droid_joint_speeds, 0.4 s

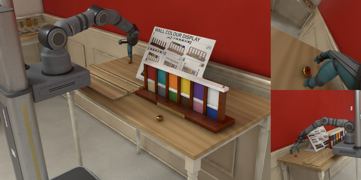R joints -3 71 15 53 26 35 -70, 634 193 826, 0 0 -100, 55 84 0, 61, tips 13 4 105, 20 76 106, 5 79 106. Torso joints 579. Base. Camera -530 -1346 1461, 56 72 -41, 78 -63 -5

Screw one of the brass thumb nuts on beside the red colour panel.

[0.01, 0.14, 0.03, -0.06, 0.00, -0.06, -0.06, 0.48, 0.000, 0.013, 0.001, 0.000, -0.017, 0.000, -0.001, -0.020, 0.000, 0.000, 0.000, 0.000, 0.000]
